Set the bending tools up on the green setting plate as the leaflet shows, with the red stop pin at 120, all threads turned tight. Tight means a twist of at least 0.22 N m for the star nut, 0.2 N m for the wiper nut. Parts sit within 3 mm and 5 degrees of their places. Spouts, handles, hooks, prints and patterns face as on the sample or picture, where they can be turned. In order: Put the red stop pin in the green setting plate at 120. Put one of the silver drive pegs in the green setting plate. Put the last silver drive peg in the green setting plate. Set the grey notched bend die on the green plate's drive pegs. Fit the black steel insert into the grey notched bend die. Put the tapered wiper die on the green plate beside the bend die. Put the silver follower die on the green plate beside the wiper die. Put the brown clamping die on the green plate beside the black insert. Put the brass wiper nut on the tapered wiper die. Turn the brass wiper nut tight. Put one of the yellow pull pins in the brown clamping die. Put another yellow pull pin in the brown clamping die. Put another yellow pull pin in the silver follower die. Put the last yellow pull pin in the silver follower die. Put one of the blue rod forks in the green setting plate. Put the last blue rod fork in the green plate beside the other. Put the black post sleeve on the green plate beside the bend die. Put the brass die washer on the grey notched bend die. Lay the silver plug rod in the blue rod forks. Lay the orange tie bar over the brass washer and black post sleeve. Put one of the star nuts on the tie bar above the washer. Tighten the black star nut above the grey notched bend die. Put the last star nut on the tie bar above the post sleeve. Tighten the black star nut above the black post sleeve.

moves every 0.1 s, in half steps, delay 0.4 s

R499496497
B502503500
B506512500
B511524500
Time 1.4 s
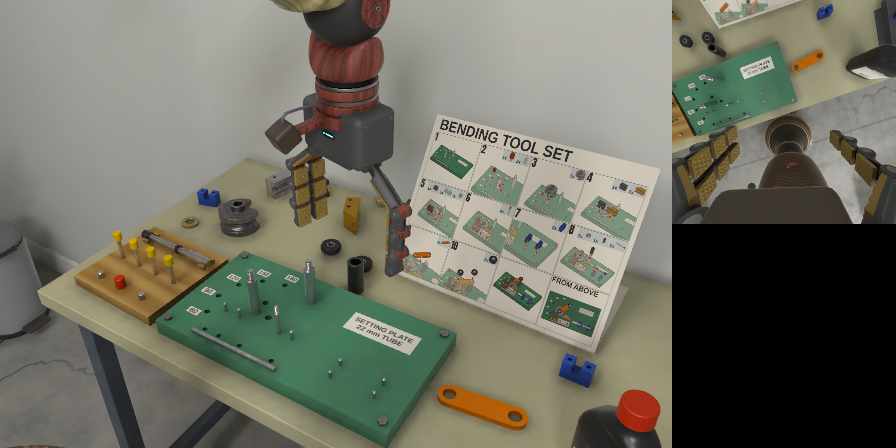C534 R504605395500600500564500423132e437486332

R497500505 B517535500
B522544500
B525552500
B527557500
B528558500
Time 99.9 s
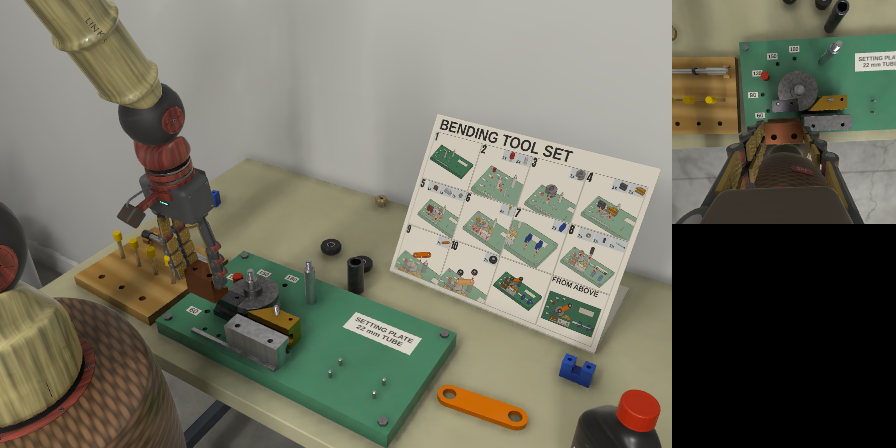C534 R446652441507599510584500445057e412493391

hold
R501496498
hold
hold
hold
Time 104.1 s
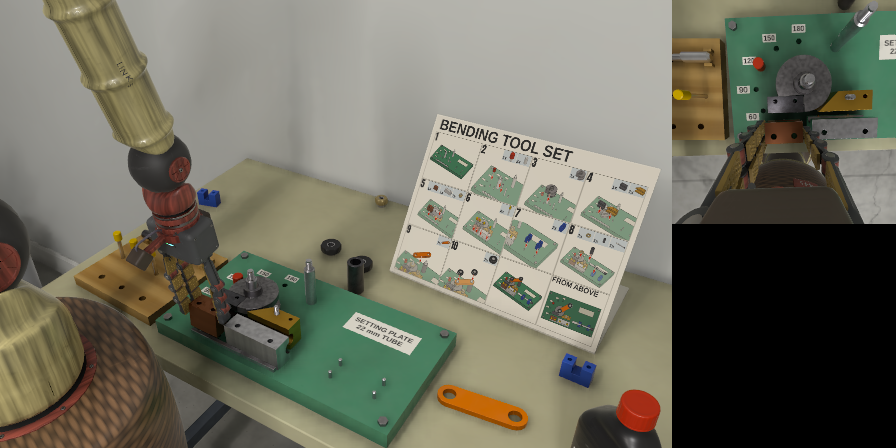C534 R445665440507599510584500446057e419500402

R501498498
R501502498
R501504498
R499504497501500498500
R500504496
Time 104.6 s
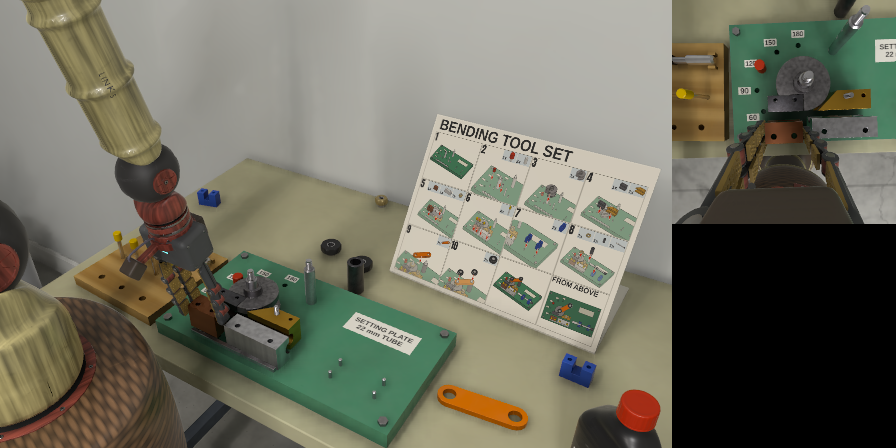C534 R445665440510598517584500446057e417500398

R500506496
hold
R498506495
hold
hold
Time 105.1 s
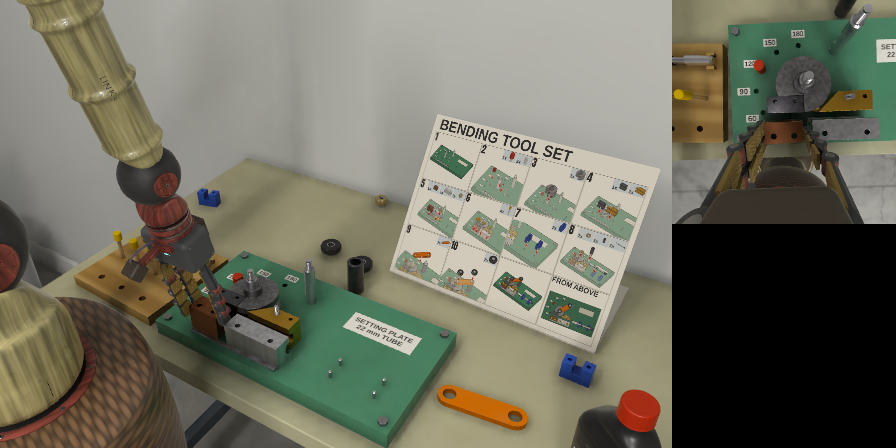C534 R445666440510598517584500446057e417501398

R496502494
R496500494
R496496494
R498490495
R500488496
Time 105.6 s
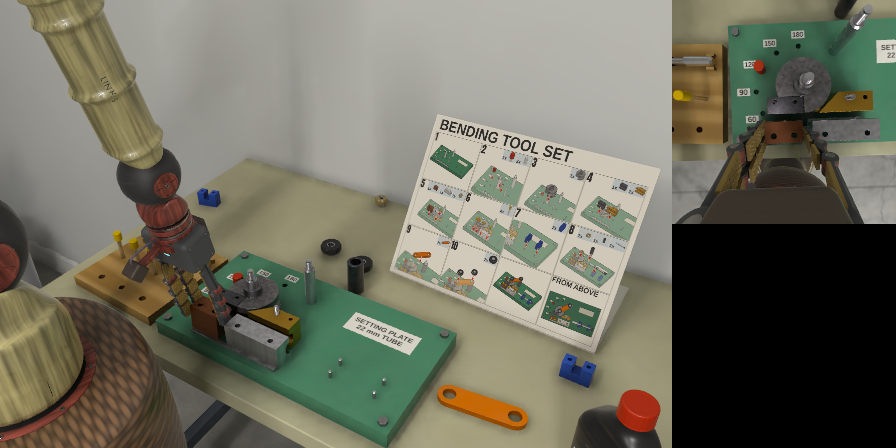C534 R445666440511598517584500446057e417501399

R501488498
hold
hold
hold
R500492496505500498500
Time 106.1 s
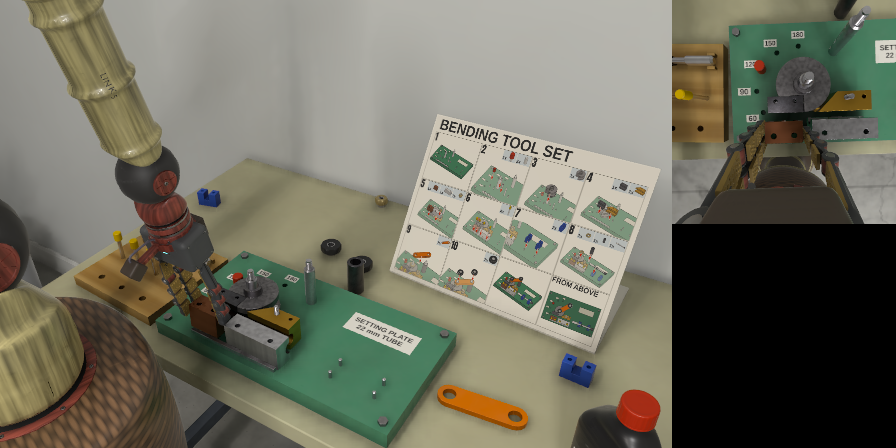C534 R445666440511598517584500446057e417500399

R498494495511500496500
R497494492511500496500
R498494495506500496500
R503498499
R504504502
R501504498
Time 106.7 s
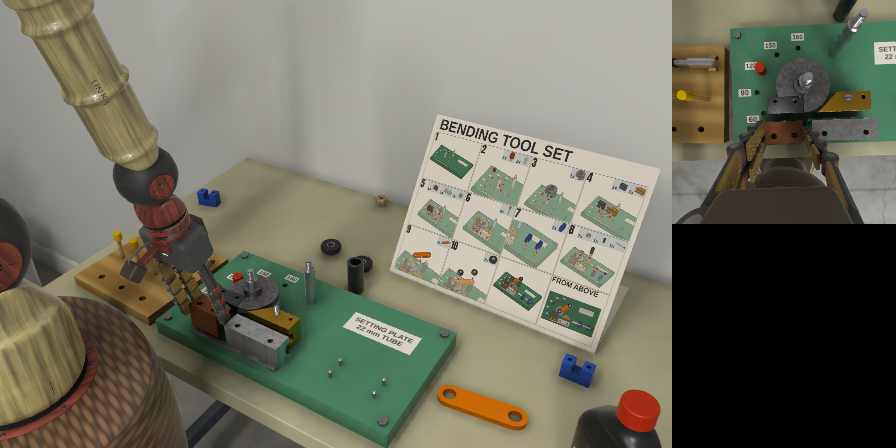C534 R445666440512597521584501446057e410505388

R498502495503500499500
R496504494
R496506494
hold
hold
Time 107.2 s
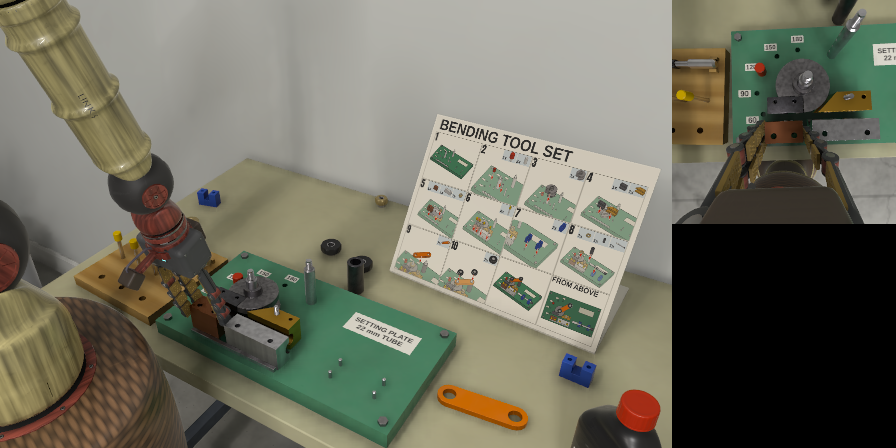C534 R445666440513597522584501446057e411505389

R496504494
R496500494
R496496494
R496490494
R497488496
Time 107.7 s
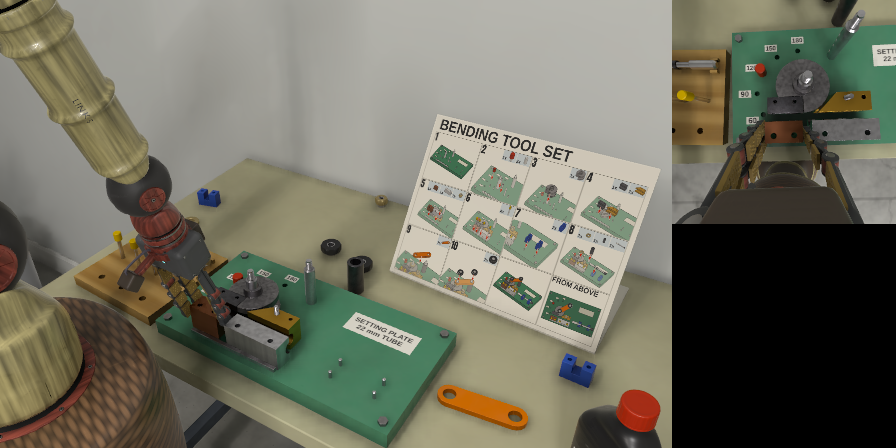C534 R445666440514596523584501446057e410506387

R501486498
hold
hold
hold
R501494498503500499500
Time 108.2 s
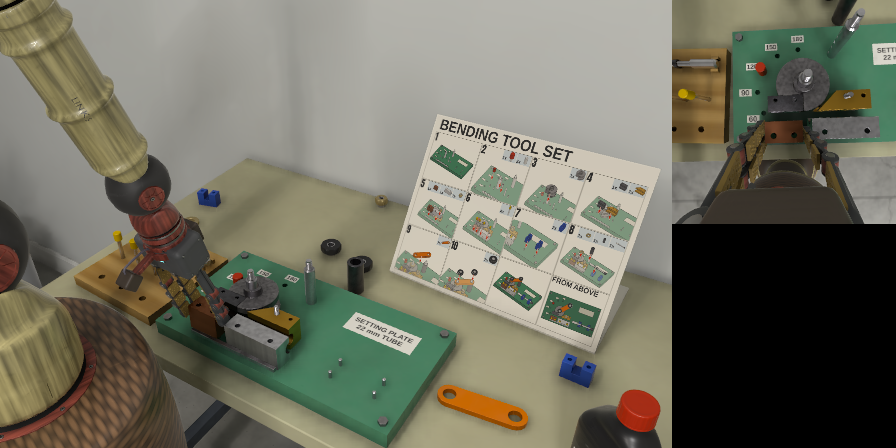C534 R445666440513596523584501446057e409506386

R500494500506500496500
R500494500506500496500
hold
R501498498
R500504496
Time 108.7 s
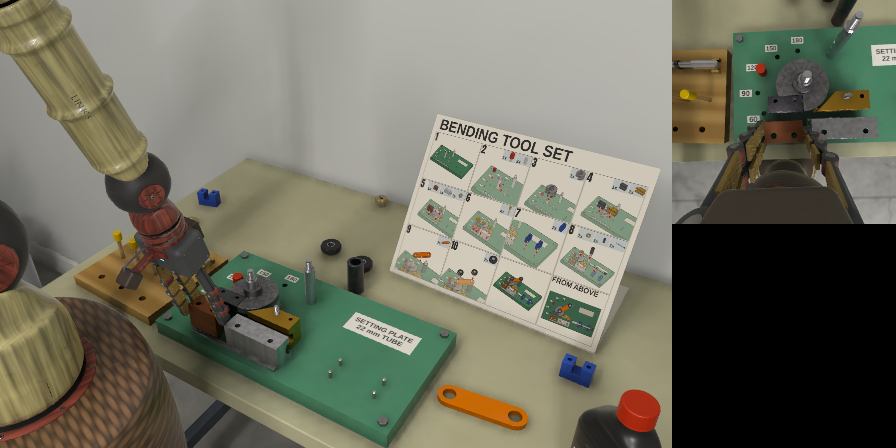C534 R445665440514596524584501446057e408507384

R500504496
R499502497503500499500
R499502497
R499502497
hold
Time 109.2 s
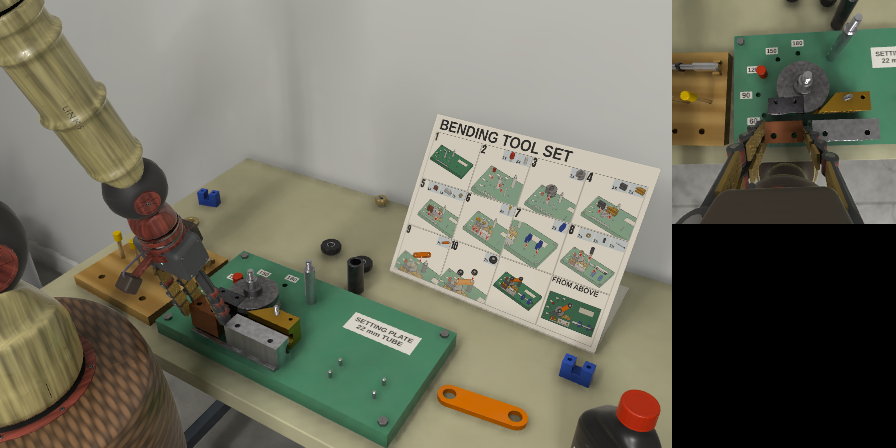C534 R445666440515595526584501446057e407508383

R499498497
hold
R500496496
hold
hold
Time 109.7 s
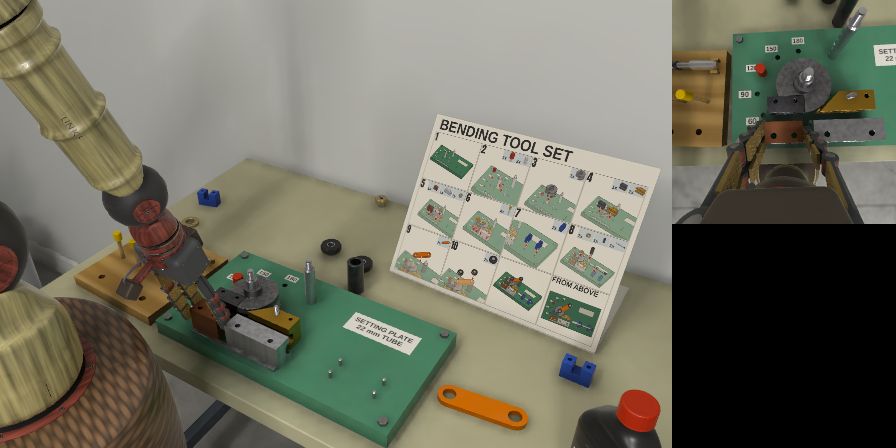C534 R445668440515595527584502446057e406511382

R499500497500500500510
R499500497500500500503
hold
R499498497499500502500
hold
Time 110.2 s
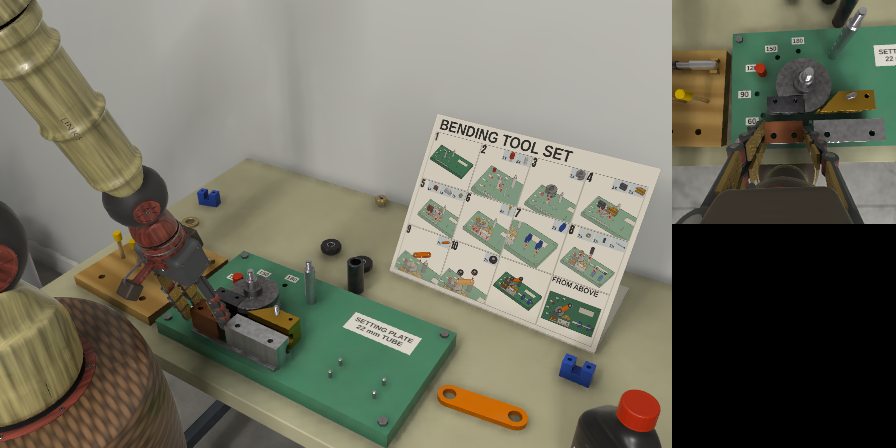C534 R445668440515595527584502446057e406511381

hold
hold
hold
R501490498
R501480498
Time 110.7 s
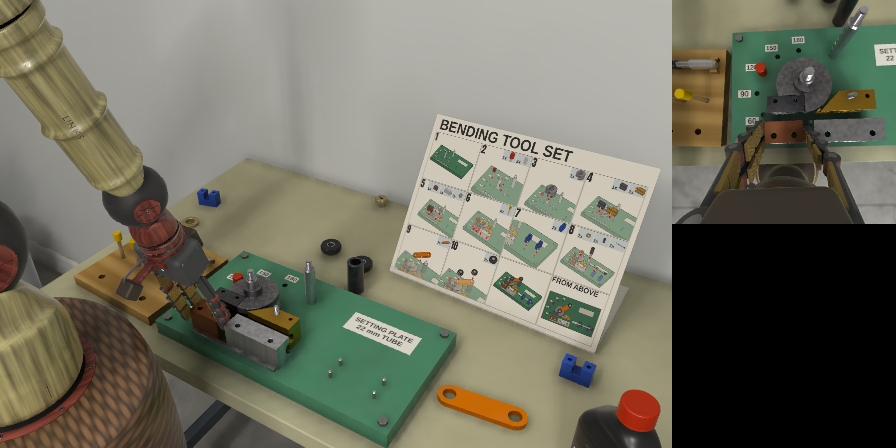C534 R445668440515595526584501446060e407511382

R499458497
R499440497500500500480
R506428505
R514428516
R529438537499500502500
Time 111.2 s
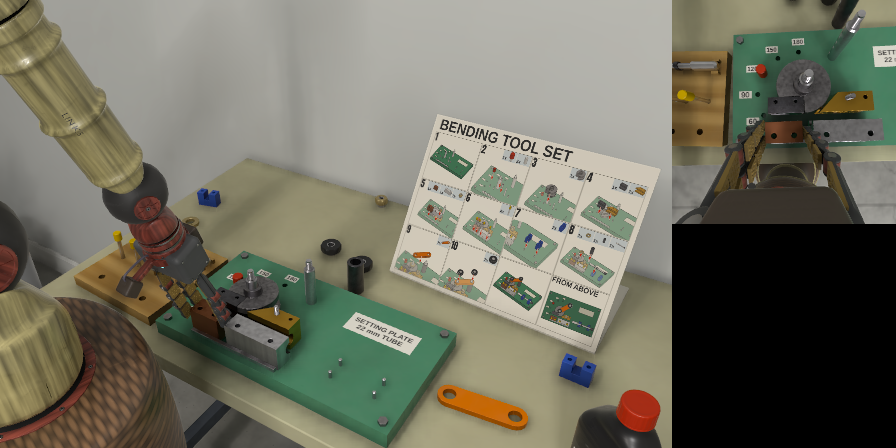C534 R445667440515595526584502446060e406509382

R543452557496500503500
R554472572
R560488581497500501500
R562496582497500501500
R562496582497500501500e553512578
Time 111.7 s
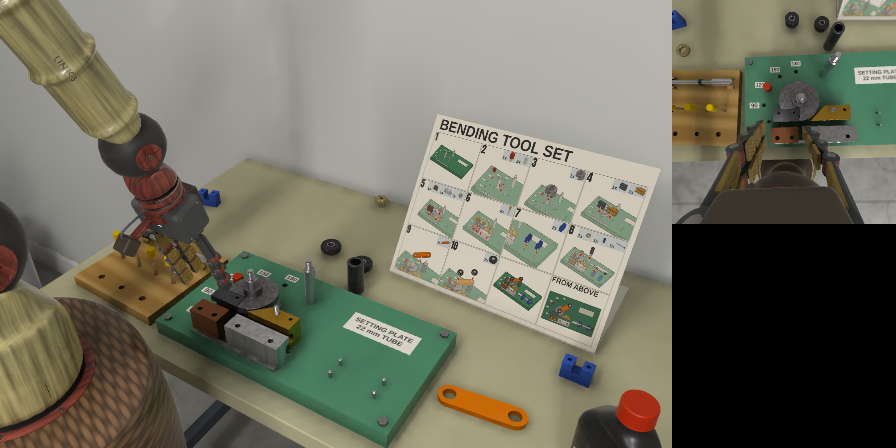C534 R448650444515595526584502446056e405497380

R561496580497500501500e550516574
R560496581e547522571
R560498581499500502500e547526568
R560496581499502502500e547528568
R562500582
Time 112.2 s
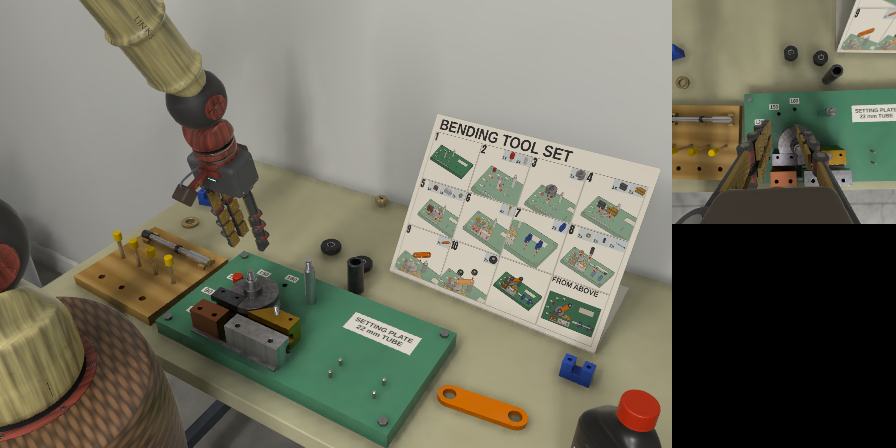C534 R464647465513597522584501446040e418497398

R560506581498500499500
R560514581497500501500
R560522581
R563530581500500500500
R563534581498500499500
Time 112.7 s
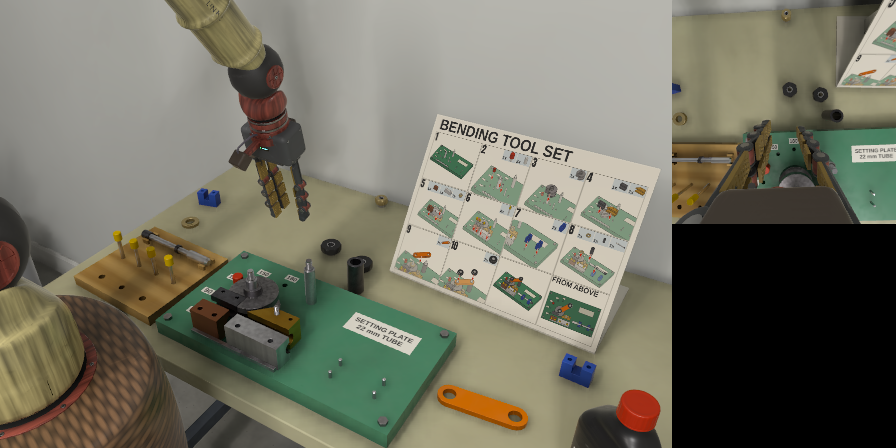C534 R480647488511597519584501445040e430504416

R560534581497500501500
R560534581
R560534581500500500500
R561534580500500500500
R560534581500500500500
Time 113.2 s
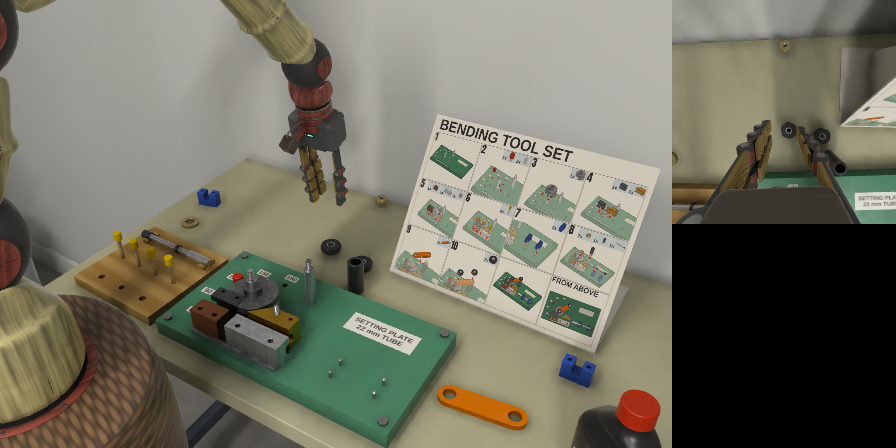C534 R497654510510598516584500445040e444518435

R557534578497500501500
R551532568
R542528555
R527516531503500499500
R512506513
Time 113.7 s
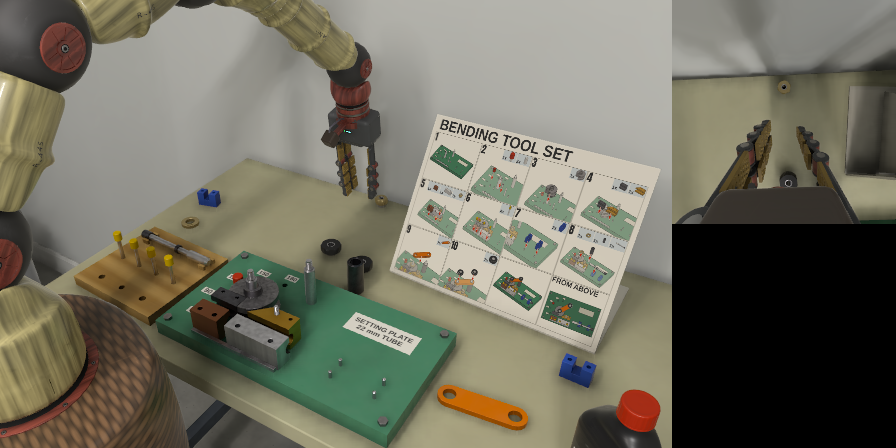C534 R513664533508599513584500445040e456539452

R504498502
hold
hold
hold
R498500499
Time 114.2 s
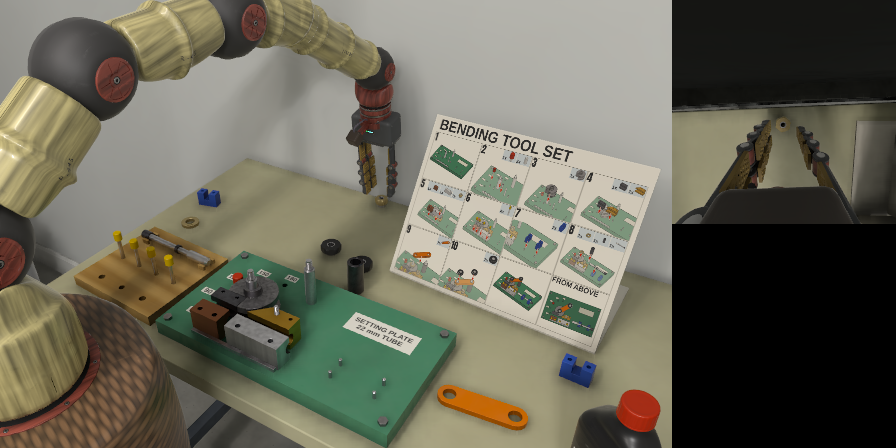C534 R523672546507599511584500445040e462557460

R498506499
R498516499
R500524500
R500528500
R501526498500500500460
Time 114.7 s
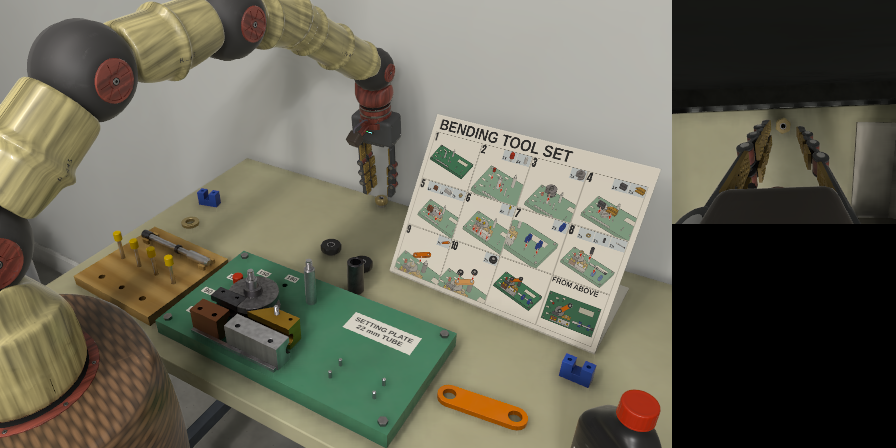C534 R523672546507599512584500445040e462557460

R500520496
R499508497
R499500497
hold
hold
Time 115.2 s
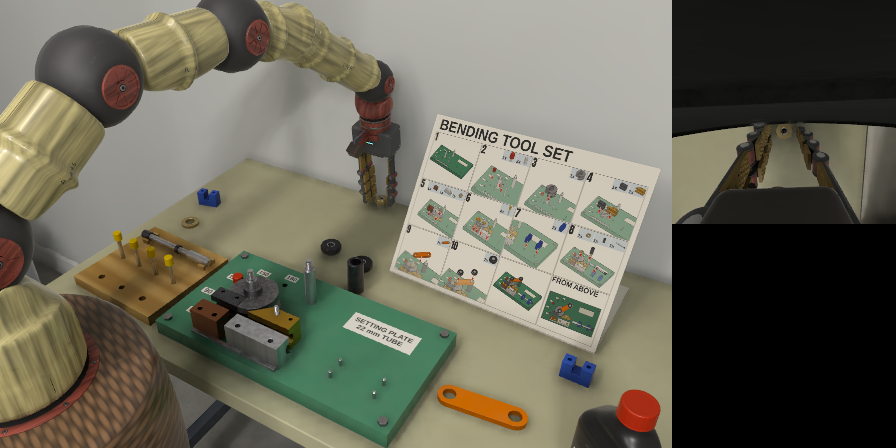C534 R523679547507599511584500445040e463563462

hold
hold
hold
hold
hold
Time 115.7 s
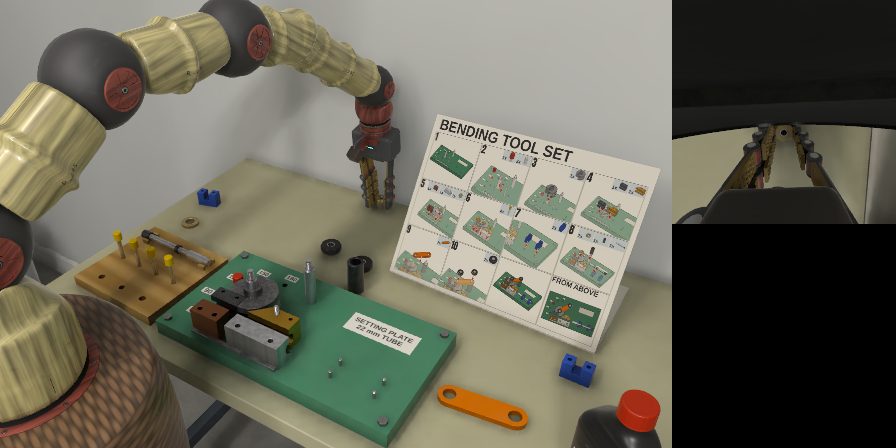C534 R523681547507599512584500445028e463564462

hold
R498496495
hold
hold
hold
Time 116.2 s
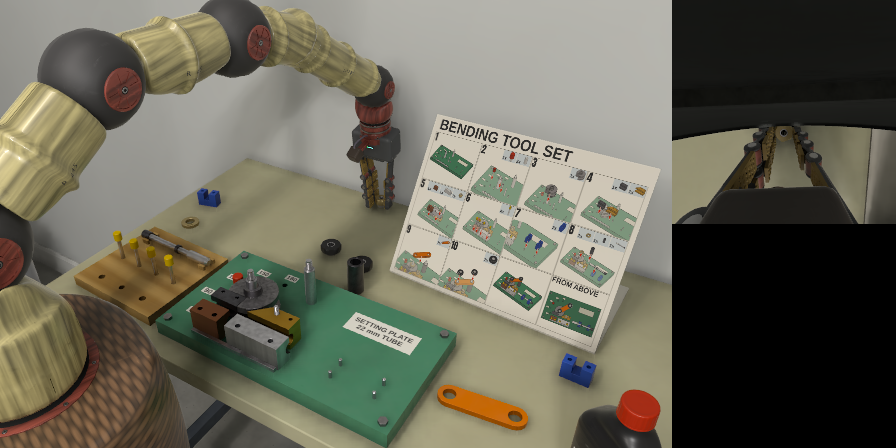C534 R523681547507599512584500445027e463564462

R499488497
R498478495500498500500
R494460486501492498500
R488446470501480498500
R477432444500462500500
R466430420499444502500
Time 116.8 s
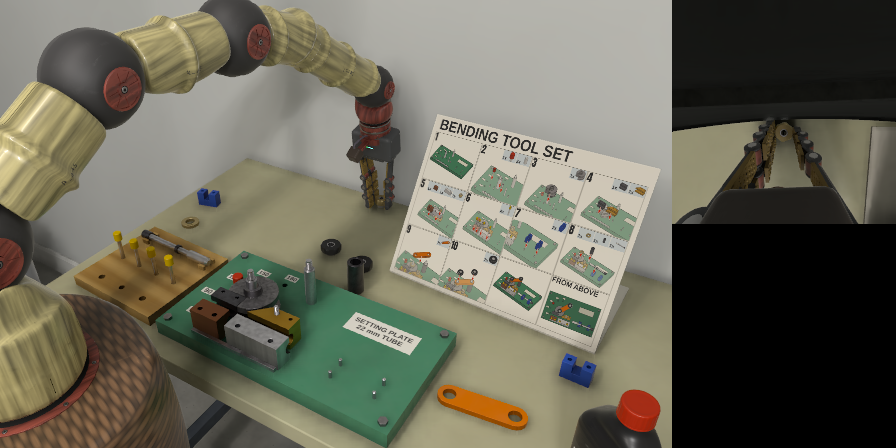C534 R523680546507599512584500445027e463562462

R457430403499432502500
R454430394499426502500
R453430392499424502500
R453432392497424501500
R453438394497424501500
